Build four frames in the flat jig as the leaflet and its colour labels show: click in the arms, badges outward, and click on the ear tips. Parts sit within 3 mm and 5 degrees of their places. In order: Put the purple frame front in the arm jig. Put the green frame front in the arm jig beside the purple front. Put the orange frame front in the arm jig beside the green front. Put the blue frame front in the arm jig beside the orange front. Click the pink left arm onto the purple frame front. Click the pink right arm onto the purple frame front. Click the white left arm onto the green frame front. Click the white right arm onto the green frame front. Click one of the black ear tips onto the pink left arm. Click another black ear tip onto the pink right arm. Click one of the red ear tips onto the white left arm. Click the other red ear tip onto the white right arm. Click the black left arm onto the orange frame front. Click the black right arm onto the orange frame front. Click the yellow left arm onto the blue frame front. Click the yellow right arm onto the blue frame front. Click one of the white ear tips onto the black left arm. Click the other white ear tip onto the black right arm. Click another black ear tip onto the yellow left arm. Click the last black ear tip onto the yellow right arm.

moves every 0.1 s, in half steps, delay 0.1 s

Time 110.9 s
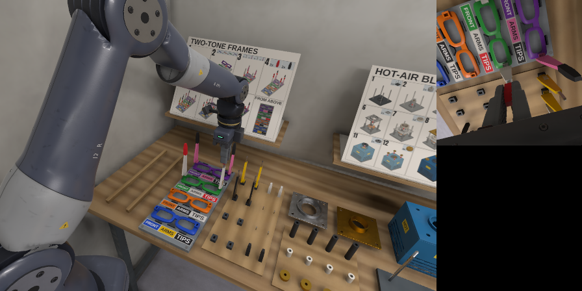C534 R514610388500600500541500591011e468509333

R497538497
R499534498
R499526498
R499520498
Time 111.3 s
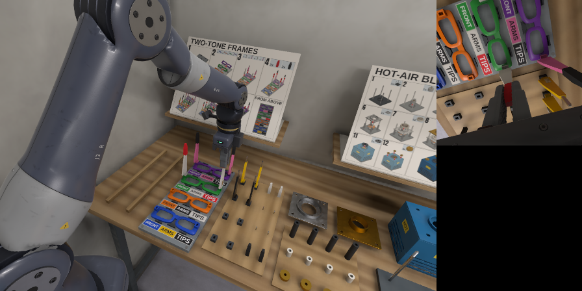C534 R514614388501600500541500591011e469510334

R499512498
R499504498
R499496498
hold
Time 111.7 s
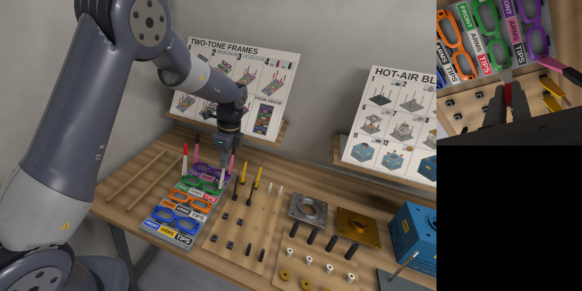C534 R514614388500600500541500591011e469510334

hold
hold
hold
R502502499500500500511
hold
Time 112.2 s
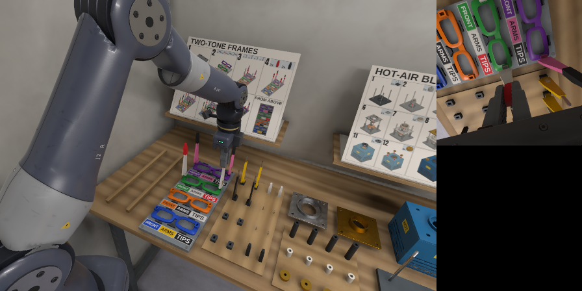C534 R514614388500600499541500591011e469510333

hold
hold
hold
hold
hold
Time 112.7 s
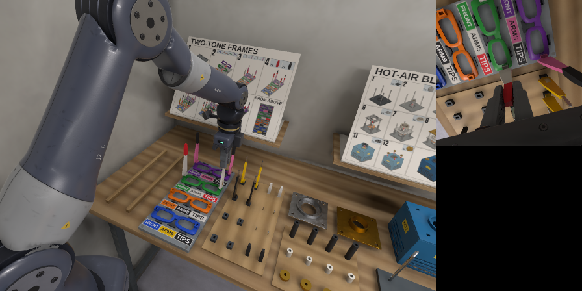C534 R514614388500600499541500591019e469510334

hold
R499498498
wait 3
R499486498
R499472498
R500458500500498500500
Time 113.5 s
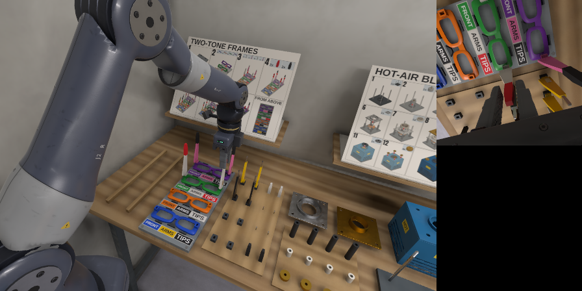C534 R514613388500600499541501591022e469510333

R500452500500494500500
R499460498500482500500
R500474497500472500500
R505482496500466500500
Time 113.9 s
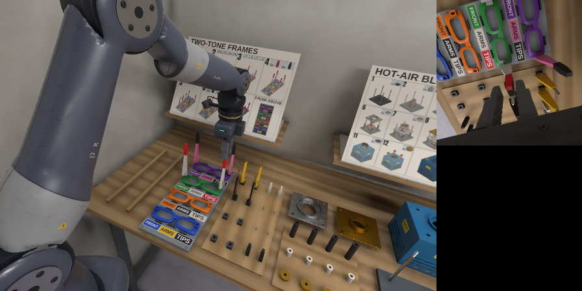C534 R514605388500600499538500593022e467507330

R506484495500462500500
R509486492500462500500
R511490491500462500500
R511494491500462500500
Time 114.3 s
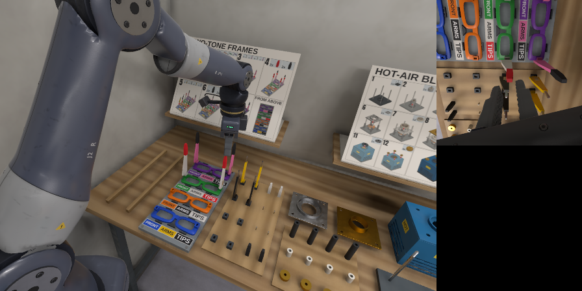C534 R515600387500600500508500600022e466506329

R509498492500464500500
R511500491500464500500
R514502488500462500500
R515504487500462500500
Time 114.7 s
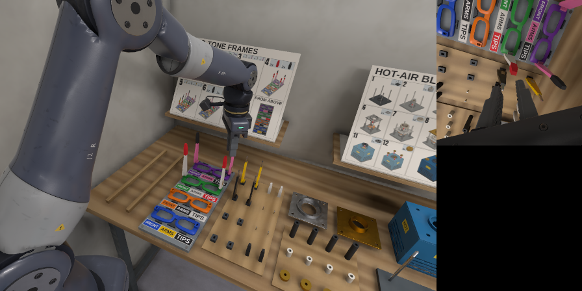C534 R517600386500600500483500599022e467506328

R515506487500462500500
R514508488500462500500
R512508490500462500500
R511510491500462500500
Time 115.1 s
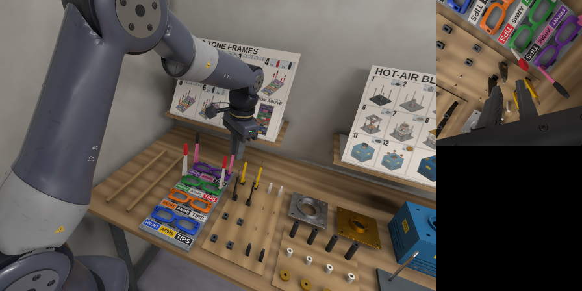C534 R521601383500600500456500590022e469507327

R509512492500462500500
R509514492500462500500
R509518492500462500500
R505520493500462500500
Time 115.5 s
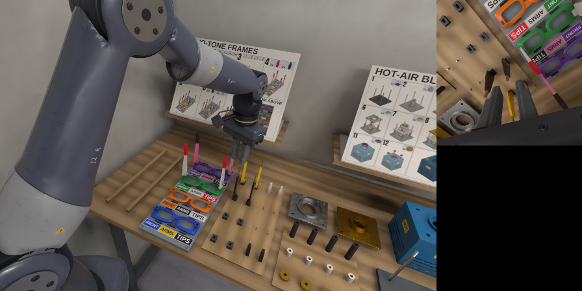C534 R523604381500600501429500570022e471508328

R503520495500464500500
R500518497500468500500
R500516500500474500500
R500512500500484500500
